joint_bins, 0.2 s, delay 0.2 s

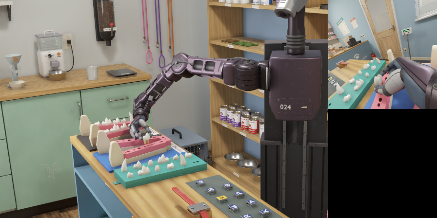R joints 79 122 -146 59 29 80 114, 71 -567 93, 54 67 -50, 78 -62 0, 15, tips 13 20 105, 13 59 105, 5 37 57, -8 34 52, -18 33 47. Torso joints 712. Base. Camera 1787 19 712, -92 -27 -27, -27 96 -5

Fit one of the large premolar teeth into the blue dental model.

127 128 129 130 128 127 128 1 128 128 128 128 128 128 128 128 128 128 128 128 128 128 128 128 128 128 128
